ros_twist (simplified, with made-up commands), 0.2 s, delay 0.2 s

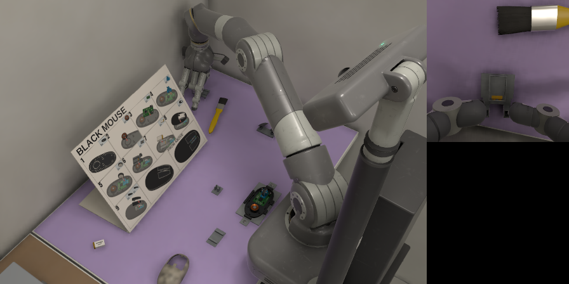R 704 -328 41, 0 0 -100, -28 96 0, 22, tips 0 -24 158, 30 125 156, 0 22 160, -30 125 157. Base. Camera -174 707 1220, 42 -53 -74, -78 -62 0

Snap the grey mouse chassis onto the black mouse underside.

twist: {linear: {x: -0.003, y: 0.002, z: -0.001}, angular: {x: 0.00, y: 0.00, z: 0.00}}
gripper: {position: 0.023}
thumb: {thumb_x: 0.000, thumb_y: 0.000, thumb_z: 0.000}
index: {index_x: 0.000, index_y: 0.000, index_z: 0.000}
middle: {middle_x: 0.000, middle_y: 0.000, middle_z: 0.000}
ring: {ring_x: 0.000, ring_y: 0.000, ring_z: 0.000}
cmd_vel: {linear: {x: 0.000, y: 0.000}, angular: {z: 0.00}}
